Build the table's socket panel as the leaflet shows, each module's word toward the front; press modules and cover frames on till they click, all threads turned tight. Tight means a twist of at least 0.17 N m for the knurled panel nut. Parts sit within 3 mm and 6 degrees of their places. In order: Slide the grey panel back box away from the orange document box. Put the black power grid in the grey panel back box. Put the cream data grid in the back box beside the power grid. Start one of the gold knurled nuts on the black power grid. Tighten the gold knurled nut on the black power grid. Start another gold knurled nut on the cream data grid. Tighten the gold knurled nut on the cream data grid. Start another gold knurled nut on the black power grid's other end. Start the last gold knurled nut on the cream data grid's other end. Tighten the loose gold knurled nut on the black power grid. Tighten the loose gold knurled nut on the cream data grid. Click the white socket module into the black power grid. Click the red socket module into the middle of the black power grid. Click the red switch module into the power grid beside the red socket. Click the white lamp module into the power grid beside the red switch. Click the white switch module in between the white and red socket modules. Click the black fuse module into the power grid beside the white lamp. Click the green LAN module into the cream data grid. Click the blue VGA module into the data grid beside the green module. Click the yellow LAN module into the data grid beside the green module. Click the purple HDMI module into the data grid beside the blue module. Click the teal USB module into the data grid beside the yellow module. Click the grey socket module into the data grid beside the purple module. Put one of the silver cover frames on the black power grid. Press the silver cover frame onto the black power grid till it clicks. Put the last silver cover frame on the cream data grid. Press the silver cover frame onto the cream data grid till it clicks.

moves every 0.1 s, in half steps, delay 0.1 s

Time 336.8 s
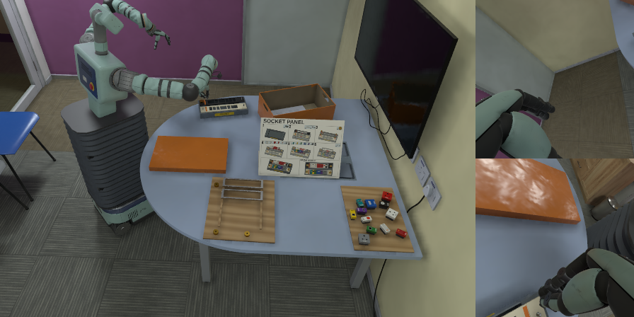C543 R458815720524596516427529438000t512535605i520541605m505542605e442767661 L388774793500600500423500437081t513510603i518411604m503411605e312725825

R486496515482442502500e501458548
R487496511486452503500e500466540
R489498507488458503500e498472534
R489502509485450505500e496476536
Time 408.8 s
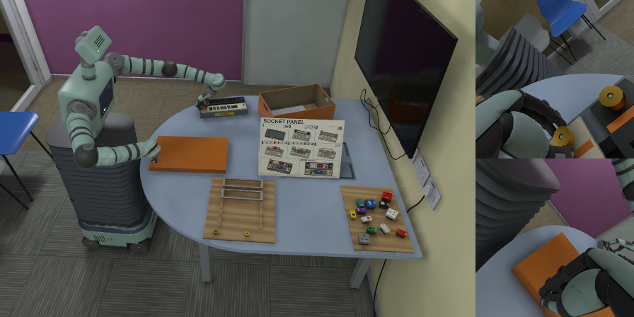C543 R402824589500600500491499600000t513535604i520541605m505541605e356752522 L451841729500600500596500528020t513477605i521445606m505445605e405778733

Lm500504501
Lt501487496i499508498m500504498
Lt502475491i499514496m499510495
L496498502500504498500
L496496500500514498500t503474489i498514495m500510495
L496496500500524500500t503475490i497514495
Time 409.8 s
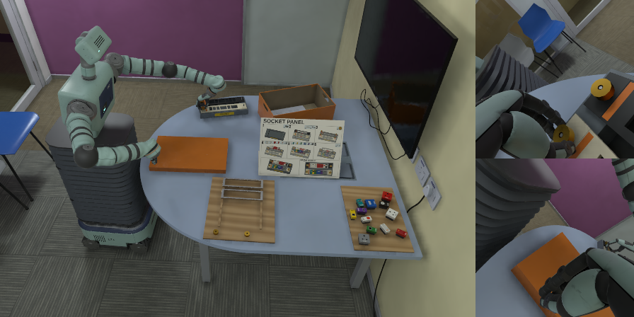C543 R402824589500600501491499600000t513535604i520541605m505541605e355752522 L452842729500600500600500500015t517474604i520445605m505449604e406779732

L495496506500542500500t498467483
L495494506500538500500t496467483m499512494
L497494506500532500500
L497494506500522500500t493467483
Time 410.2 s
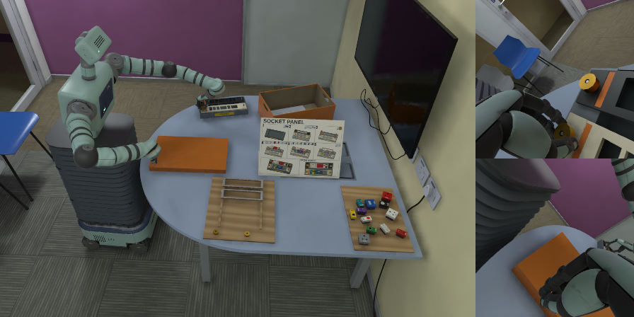C543 R402824589500600501491499600000t513535604i520541605m505541605e355752522 L452842728500600500597500474013t521473604i522445605m505450604e405779733

hold
Lt492469483i494522491
hold
Lt491469483
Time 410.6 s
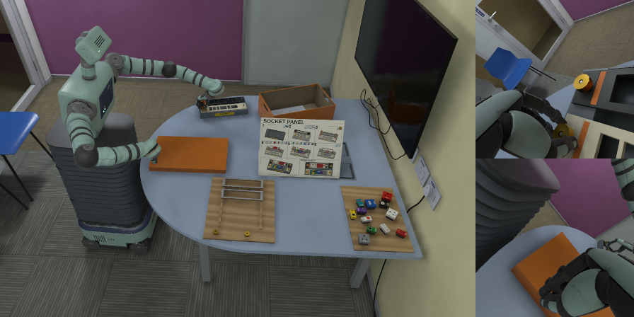C543 R402824589500600501491499600000t513535604i520541605m505541605e355752522 L452842728500600500594500466012t521472604i520444606m503451604e405779734

Lt494482493i502515496m502507497
Lt500498500i503504500m501501500
Lt500501500i502500500m500499500
Lt499501500i501499500m500498500
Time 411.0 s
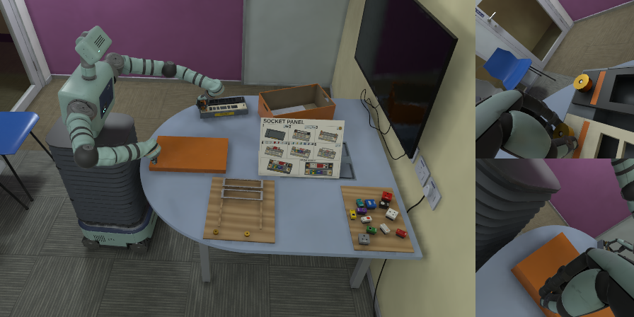C543 R402824589500600501491499600000t513535604i520541605m505541605e355752522 L452842728500600500594500465014t522473604i518443606m503451604e405779734

Lt499501499i501498499m500498499
L498498504t499501500i501497500m500498500
Lt496508500i501493500m500491500
Lt494510501i501493500m502487501
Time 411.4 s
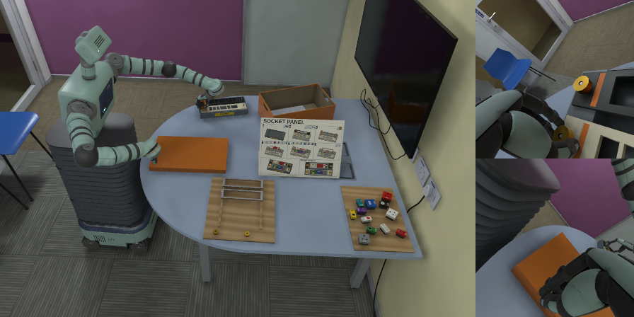C543 R402824589500600500491500600000t513535604i520541605m505541605e356752522 L452842729500600500594500465020t521476604i519440606m502446604e405779734

Lt494508500i501497499
Lt495504500m502495500
Li500501500m501500500
Lm501501500
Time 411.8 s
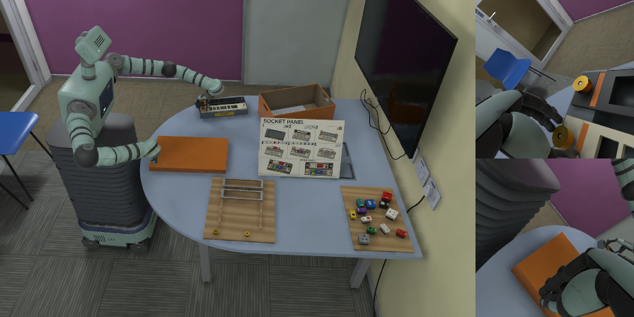C543 R402824589500600501491499600000t513535604i520541605m505541605e356752522 L452842729500600500594500465037t515485604i520436605m504435605e405779734

Lt499501500
hold
L496484500
L496464500500500498500e503468508
L486450497e501450524
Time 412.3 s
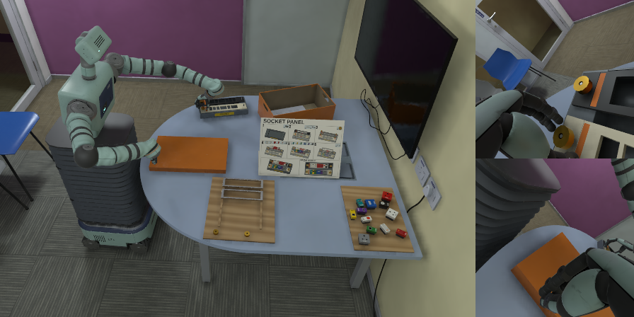C543 R402824589500600501491499600000t513535604i520541605m505541605e356752522 L452840729500600500594500465037t513486604i520436605m505436605e405776736

L467450491e494446542
L440464482i500499500e484458553
L414482473
L401492470t499501500m500499500
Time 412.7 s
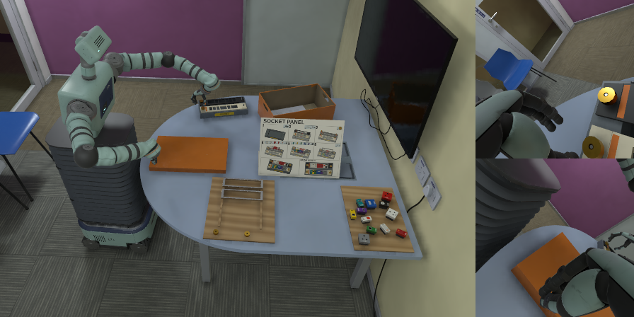C543 R402824589500600501491499600000t513535604i520541605m505541605e356752522 L445832726502600501594499465037t513486604i520436605m505436605e402768745

L397498467
L407498470
L428498476
L455498485
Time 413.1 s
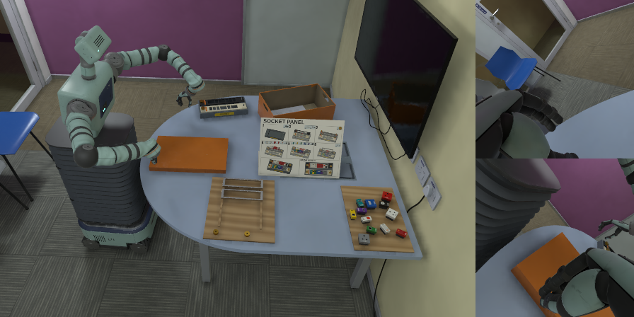C543 R402824589500600501491499600000t513535604i520541605m505541605e356752522 L424831720502600501594498465039t513486604i520435605m505435605e395765756

L481498494
hold
L496498500
hold
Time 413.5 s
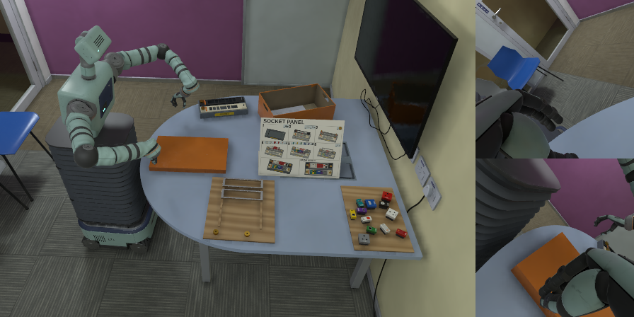C543 R402824589500600501491499600000t513535604i520541605m505541605e356752522 L418831718501600500594499465039t512486604i520435605m505435605e394764758

hold
B500498500
B500492502
B499482504
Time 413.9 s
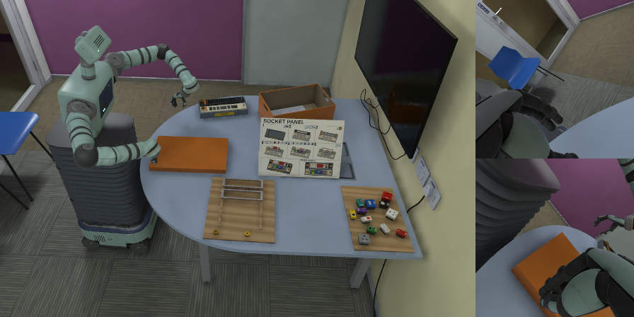C543 R402824589500600500491500600000t513535604i520541605m505541605e356752522 L418831718501600500594499465039t512486604i520435605m505435605e394764758

B498472505
B498463506
B498455508
B498447509
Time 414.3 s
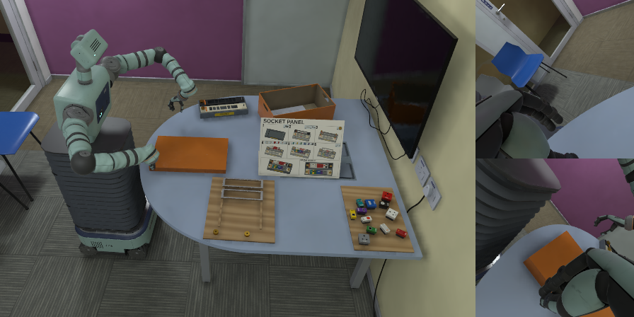C543 R401824577500600500489500599000t513535604i520541605m505541605e356752511 L415831706501600500594499467039t512486604i520435605m505435605e391764748

B498441510
B497437511
B497435512
B497433512
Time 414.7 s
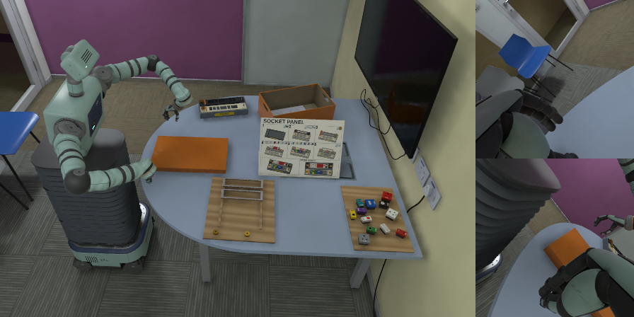C543 R400824551500600500486500599000t513535604i520541605m505541605e358752481 L409831680501600500596499470039t512486604i520435605m505435605e383764718

B497433512
B497435512
L500498502 B498438511
B498444510
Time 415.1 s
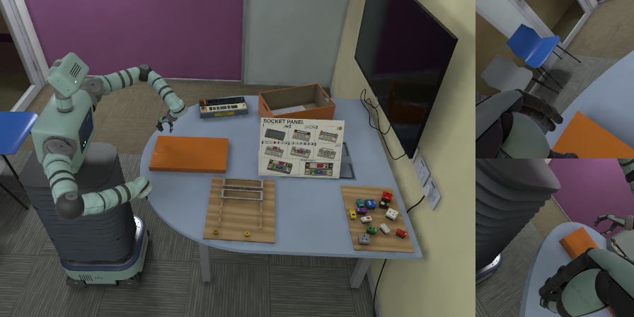C543 R400824525500600501482499598000t513535604i520541605m505541605e361752454 L405831654501600500597499474039t512486604i520435605m505435605e377764692

B498450509
B498457508
B498465506
B499474504
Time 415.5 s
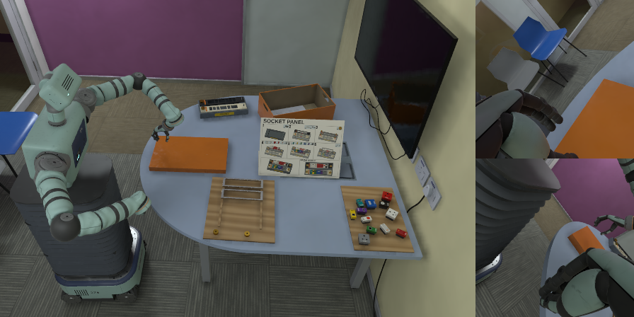C543 R401824508500600501480499598000t513535604i520541605m505541605e363752436 L403831637501600501597500476039t512486604i520435605m505435605e374764675

B499485503
B500494501
B504494501
B509487503
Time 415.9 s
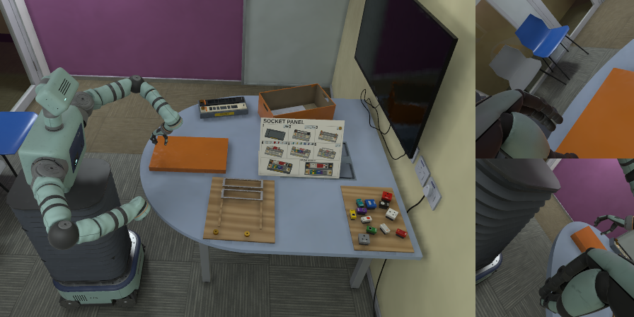C543 R401824504500600501479499598000t513535604i520541605m505541605e364752432 L402831634501600500597499477039t512486604i520435605m505435605e373764671

B514479505
B520471507
B525463509
B529457511
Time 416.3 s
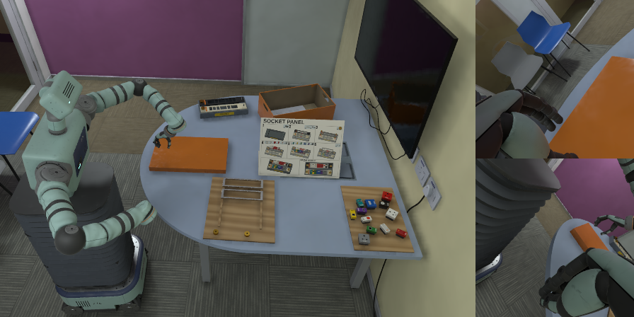C543 R410824496500600500477500597000t513535604i520541605m505541605e372753425 L408831625501600500598499479039t512486604i520435605m505435605e378764663

B533452512
B536448512
B537446513
B537445513
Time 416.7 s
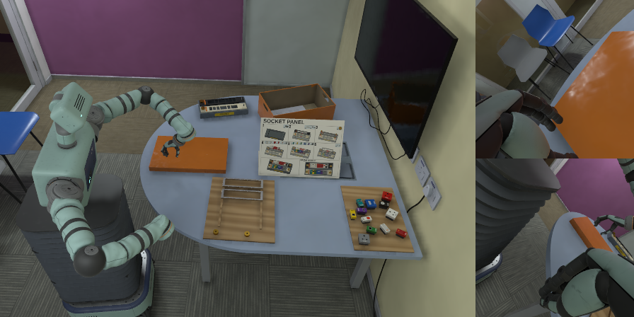C543 R428824479500600500474500597000t513535604i520541605m505541605e392752407 L422831608501600500598499482039t512486604i520435605m505435605e389764646

B537445513
B536447512
B534451512
B530456511
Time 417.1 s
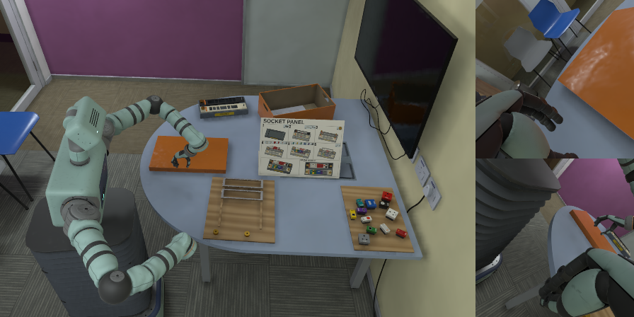C543 R448824460500600501470499595000t513535604i520541605m505541605e415752387 L437831589501600501599500486039t512486604i520435605m505435605e403764626

B526461509
B521468507
B516477506
B510485504
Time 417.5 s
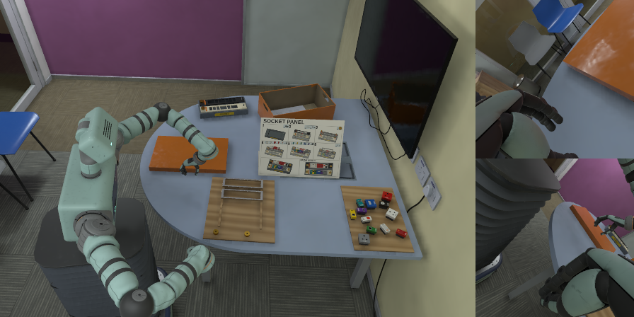C543 R462824448500600501468499595000t513535604i520541605m505541605e432752374 L447831577500600501599500489039t512486604i520435605m505435605e413764612

B504493501
hold
hold
hold
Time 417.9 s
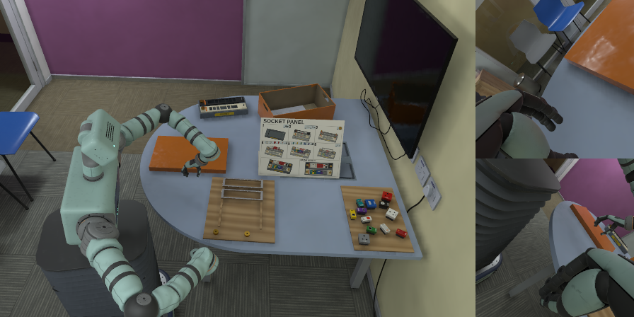C543 R464824447500600500467500594000t513535604i520541605m505541605e436752370 L449831576501600500599499489039t512486604i520435605m505435605e415764609

hold
L510500485502490498500
L517500470502480496500
L527502455502470496500
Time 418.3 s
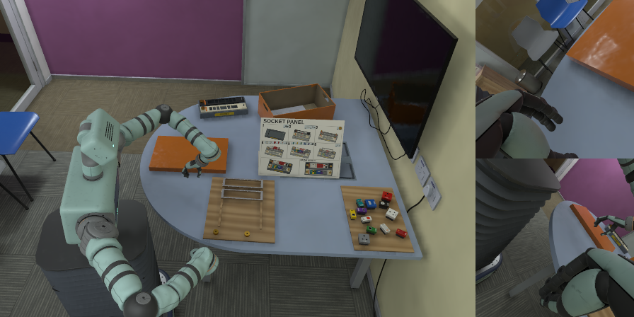C543 R464824447500600500467499594000t513535604i520541605m505541605e436752371 L451831572502600502600498496039t512486604i520435605m505435605e417765607

L536504439503458494500
L544504426503448492500
L549504417501444492500
L545504418501446492500
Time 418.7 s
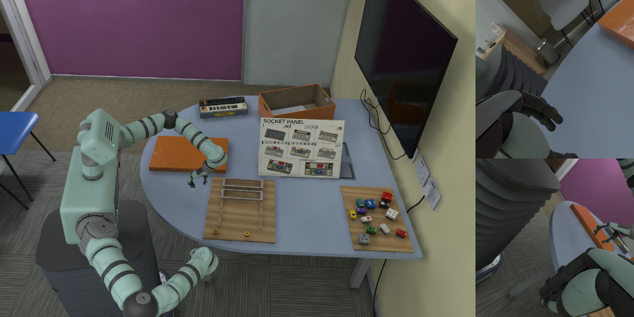C543 R464824447500600500467500594000t513535604i520541605m505541605e436752371 L459833559504600505596495527039t512486604i520435605m505435605e423767602

L538502428499452492500
L528498443499462494500
L518496458498472496500
L514496463496476498500
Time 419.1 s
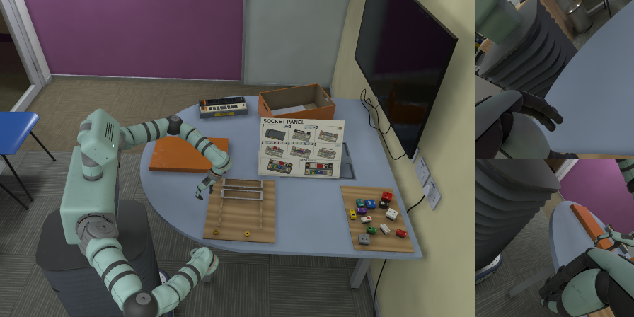C543 R464824447500600500467499594000t513535604i520541605m505541605e436752371 L467834545506600507582491557039t512486604i520435605m505435605e429771595

L514498461496474498500
L521498448496466498500
L527498430496456500500
L531498417494448499500
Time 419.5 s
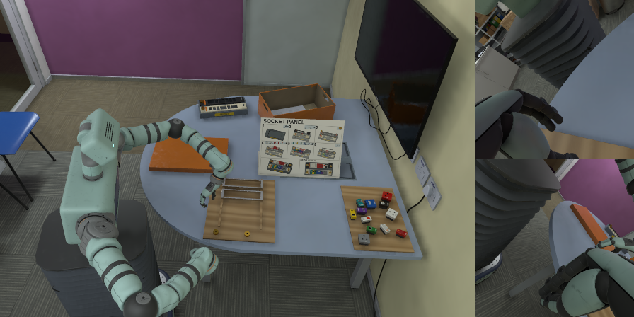C543 R464824447500600500467500594000t513535604i520541605m505541605e436752371 L472834534505600506566492575039t512486604i520435605m505435605e431772592

L532496409492444501500
L529500411492446501500e520510464
L527508418492450501500e518510464
L519520436492460501500
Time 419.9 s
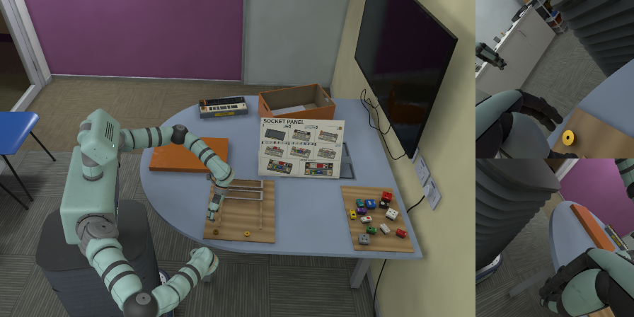C543 R464824447500600500467499594000t513535604i520541605m505541605e436752371 L479834514501600503531496595039t512486604i520435605m505435605e436775584

L513532455494472501500
L507538475496484500500
L501536490498492500500
L498522498
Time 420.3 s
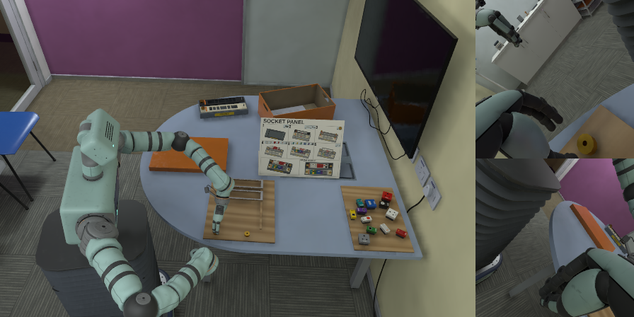C543 R464824447500600500467499594000t513535604i520541605m505541605e436752371 L482843505499600500513500599039t512486604i520435605m505435605e437781577

L496506502
L496498502500500498500
hold
hold
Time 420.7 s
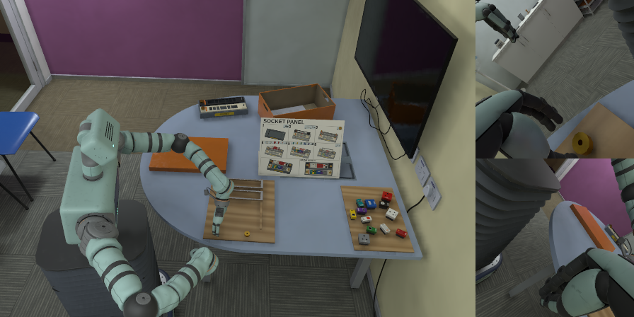C543 R464824447500600500467499594000t513535604i520541605m505541605e436752371 L482844505499600500513500599039t512486604i520435605m505435605e437782577

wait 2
L491506507
L487516511
L489520507
L494520503t500497500i500503500m500503500
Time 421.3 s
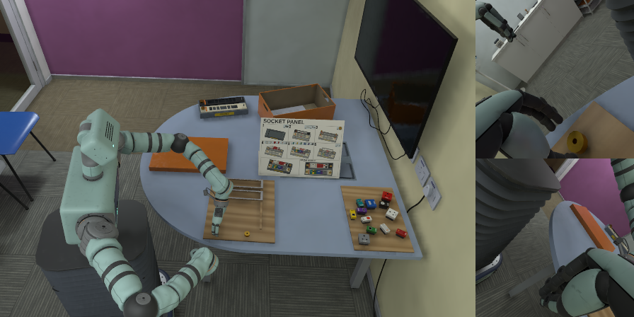C543 R464824447500600501467499594000t513535604i520541605m505541605e436752371 L480846506500600500512500599039t512486604i520435605m505435605e436783578

L496520502t500495500i500505500m500505500
L498518502i500505500
L498510502t500496500i500505500m500505500
Lt500497500i500505500m500505500
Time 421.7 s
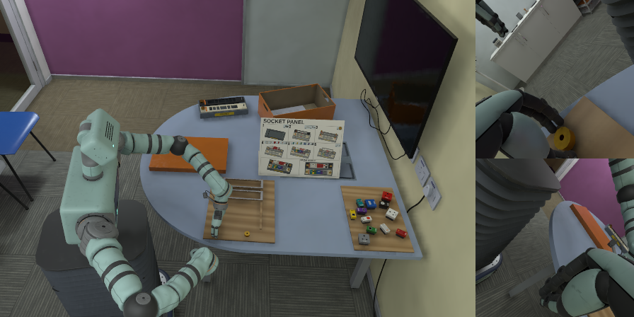C543 R464824447500600500467499594000t513535604i520541605m505541605e436752371 L480851507499600500513500599031t513483604i520439605m505439605e435786577

Lt500497500i500506500m500505500
Lt500497500i500506500m500505500
Lt500496500i500506500m500505500
Lt500496500i500506500m500505500
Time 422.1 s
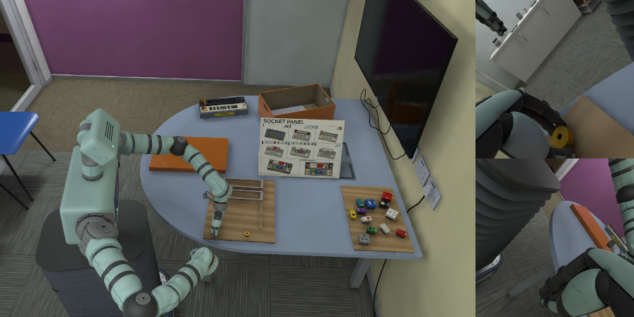C543 R464824447500600501467499594000t513535604i520541605m505541605e436752371 L480851507499600500513500599022t513479604i520445606m505445605e435786577

Lt500501500i500501499m500505500
Lt500496499i499504498m500501499
R500496504500502500500 L498494502t501488497i499507498m500503498
R507498513500510500500t500502500i500499500m501500500 L498478502t502480495i498509498m500506497
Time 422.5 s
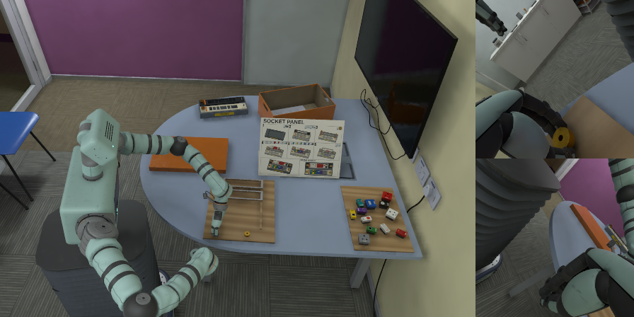C543 R464824447500600501467499595000t513535604i520541605m505541605e436752371 L480851507499600500513500599019t512479604i520448605m505449605e435786577

R516500524500522500500t500499500i500503500m500503500 L498456500t502480494i498510497m499507497
R528502537500536500500t500496500i500506500m500507500 L496434500t502481494i498512496m499508497
R539504548500548500500t500498500i500503499m500504500 L496420504i498513496m499509497e508450517
R548508559498560498500t500494500i501510500m500507500 L491420511
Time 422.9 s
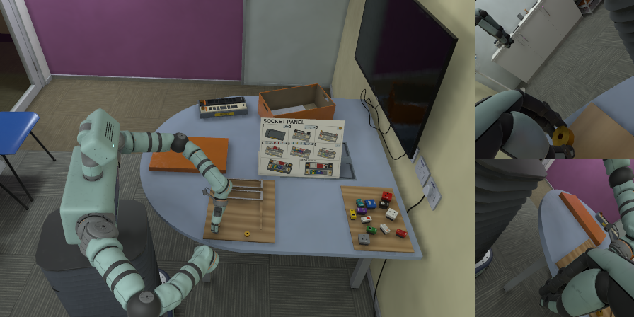C543 R468825452499600500483499599000t513534604i520543606m505544605e438753372 L480843506500600500512500599016t512476604i520447606m505449605e436782580

R557510566498568498500t500497500i500504500m500503500 L484430520
R559508572500572498500t500493500i500507500m500506500 L471452543500498500500
R559506574500574498500t500497501i500502500m500503501 L457470564500496500500
R560506577500574498500t500493500i500506500m500506500 L448482577500494502500
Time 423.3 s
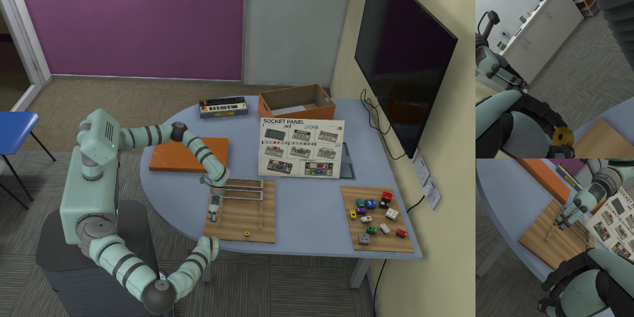C543 R481828465498600499531501595009t512529604i520550605m505550605e448753382 L477829511501600500512500599016t512477604i520448606m505450605e434772588

R563506575500574496500t500497500i500503500m500503500 L443488583500494502500
R563508573500574496500t500494500i500506500m500506500 L443490583500496502500
R563508573500576496500t500498500i500502500m500502500 L441490582500496502500e431478563
R561508573500576496500t500494500i500506500m500506500 L441492582500494502500e426474559
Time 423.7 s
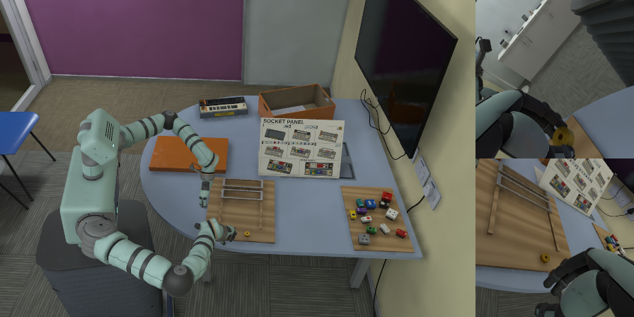C543 R494830481498600500577502564020t512523604i520556605m505556605e459761398 L465826529501600500508500600016t512477604i520448606m505450605e421768604

R559508572500572496500t500498500i500502500m500502500 L443492583500494502500
R555512566498568496500t500494500i500506500m500506500 L445490581500496502500
R548518557498562496500t500498500i500502500m500502500e509522622 L448490573500496502500
R538526544500548496500t500495500i500505500m500504500 L458492556
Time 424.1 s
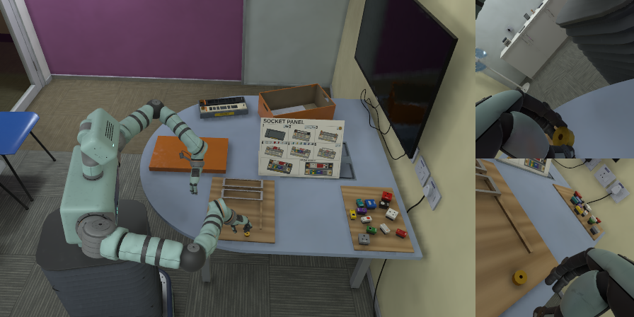C543 R508833497498600500599502515029t512519604i520560605m505561605e465768423 L453824547501600500503500600016t512477604i520448606m505450605e403762616

R527536531500534498500i500503500m500503500 L472494537502498500500
R516540516498520498500 L486496519
R506536505500508498500
R500522498500502498500 L498498498500500502500
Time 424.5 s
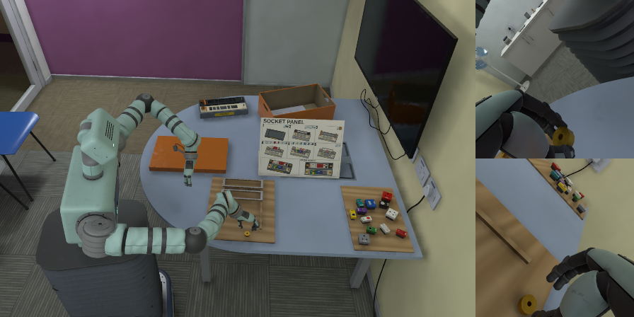C543 R514841505499600500599501488037t512515604i520565605m505565605e464773441 L447823556501600500501500600016t512477604i520448606m505450605e394758620

hold
hold
hold
hold
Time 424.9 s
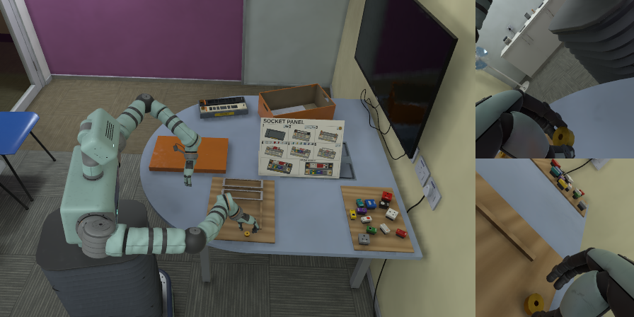C543 R515844505499600500599501487038t512514604i520565605m505565605e464775442 L447824556500600500501500600016t512477604i520448606m505450605e394758620

hold
R500498496 L498496496
hold
R498496496
hold
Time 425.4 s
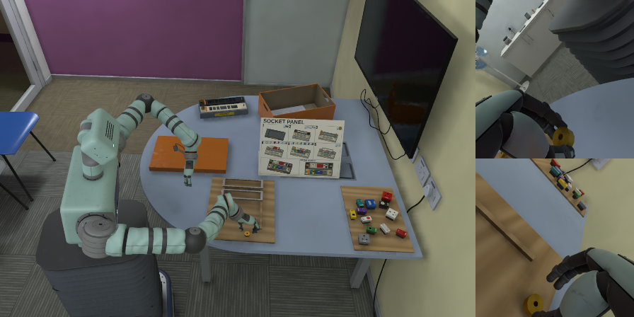C543 R515844504499600500599500487038t512514604i520565605m505565605e464775442 L447824556500600500501500600016t512477604i520448606m505450605e394758620

hold
R496512498500502500500
R494528497500504500500t501504500i500497500m500497500
R496532498t501506500i500495500m500495500
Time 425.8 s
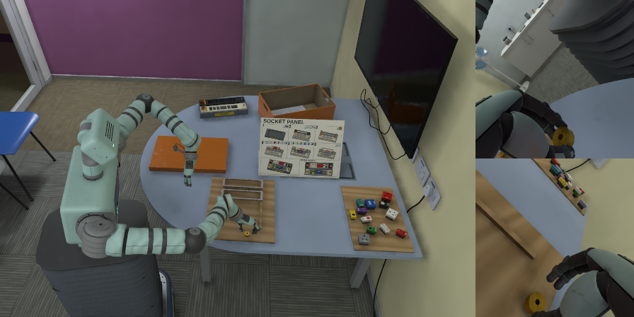C543 R515846504499600500599501486038t512514604i520565605m505565605e463776442 L447824556500600500501500600016t512477604i520448606m505450605e394758620

R498524498i500495500
R496512498t500504500i500495500m500495500
R496502498t500504500i500495500m500495500
R498498498i500495500m500495500
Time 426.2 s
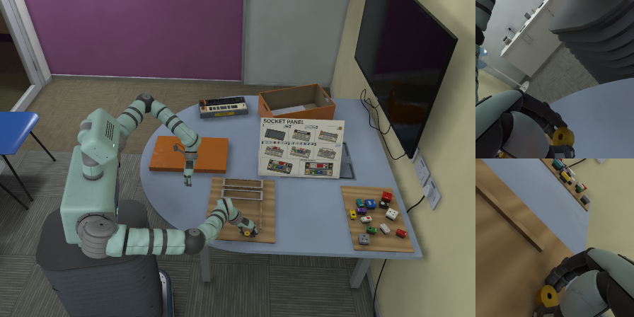C543 R514851504499600500599501485026t513520604i520559605m505559605e462780443 L447824556500600500501500600016t512477604i520448606m505450605e394758620

Rt500504500i500494500m500495500
Rt500504500i500494500m500495500
Rt500499500i500499500m500495500
Rt500506499i499496499m500498499
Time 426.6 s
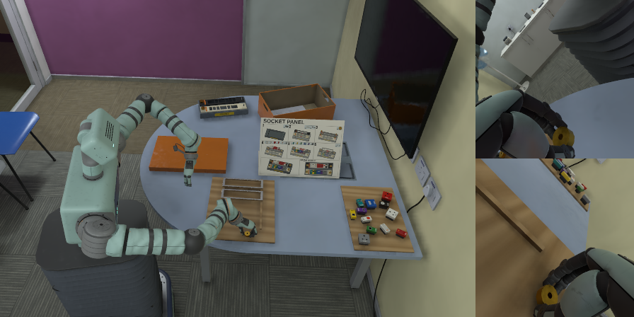C543 R515851504499600500599500486019t513522605i520554606m505554606e462780443 L447824556500600500501500600016t512477604i520448606m505450605e394758620

Rt501515496i499494498m500496498
R498494498t502521493i498491497m499493496
R498474498
R498450498t502519494i498489497m499490496
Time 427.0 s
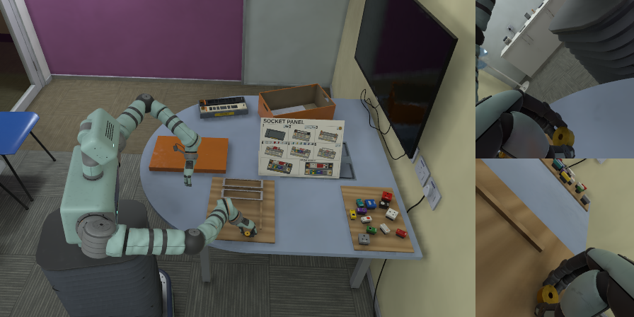C543 R515851504499600500599501486017t513524604i520553606m505554605e462780443 L447824556500600500501500600016t512477604i520448606m505450605e394758620

R496426498m500490496e513456487
R494412495500498500500i499489496e514446483
R489420487499492506500
R478438476499486514500
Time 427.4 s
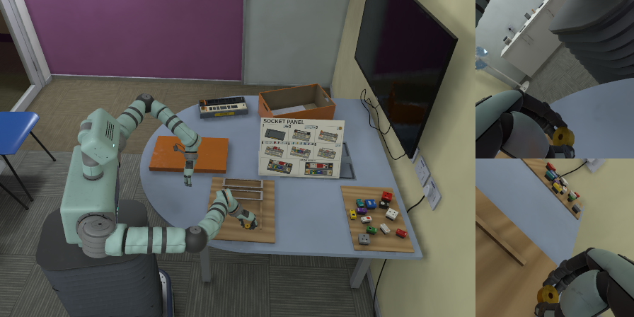C543 R514833503498600500599502488016t513524604i520552605m505553605e465769438 L447824556500600500501500600016t512477604i520448606m505450605e394758620

R460464460500474524500
R445482444500460534500
R433492431504452541500
R427498424508448543500
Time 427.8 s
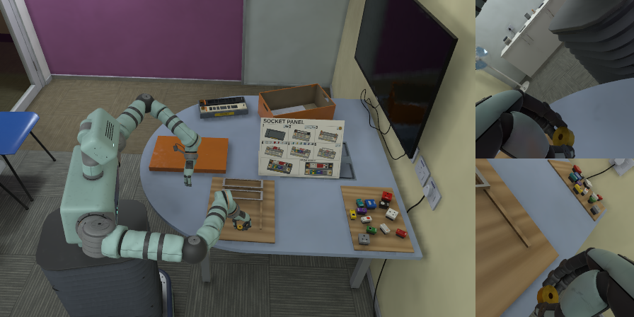C543 R504829494480598498597520510016t513524604i520552605m505553605e466765426 L447824556500600500501500600016t512477604i520448606m505450605e394758620

R428500420510446539500
R430498418515446532500
R436498417520448524500
R444498420520452516500
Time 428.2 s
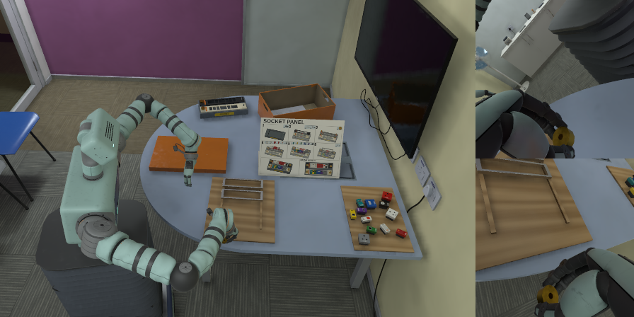C543 R488829477458591493578539549016t513524604i520552605m505553605e460766403 L447824556500600500501500600016t512477604i520448606m505450605e394758620

R457498433517460510500
R467498448514470505500
R474500457512474501500
R474500457512474499500
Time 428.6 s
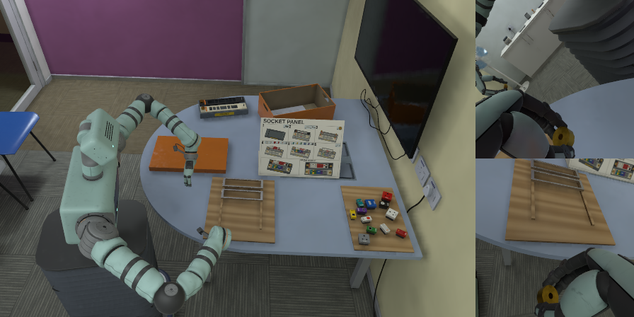C543 R479829463456590492557534575016t513524604i520552605m505553605e450769385 L447824556500600500501500600016t512477604i520448606m505450605e394758620

R468496444516466498500 Lt501481494m500507497
R457494431521458494500
R446492418524446486500
R441488411526438479500
